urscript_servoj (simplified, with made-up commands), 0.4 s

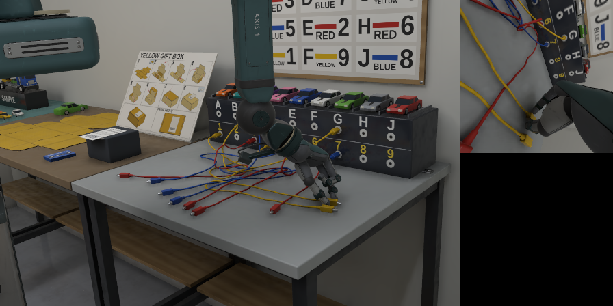R joints 13 76 105 -47 -43, 556 -127 15, 17 -46 -87, 94 34 0, 7, tips 14 31 125, 15 62 126, 6 44 74. Torso joints 809. Base. Camera -28 -909 407, 41 87 -28, 89 -44 -7
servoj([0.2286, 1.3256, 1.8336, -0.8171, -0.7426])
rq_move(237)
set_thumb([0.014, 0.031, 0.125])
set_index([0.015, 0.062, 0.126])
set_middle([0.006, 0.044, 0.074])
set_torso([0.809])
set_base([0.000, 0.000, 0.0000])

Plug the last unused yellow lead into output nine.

servoj([0.2289, 1.3325, 1.8260, -0.8127, -0.7429])
rq_move(255)
set_thumb([0.016, 0.040, 0.124])
set_index([0.016, 0.053, 0.124])
set_base([0.000, 0.000, -0.0003])
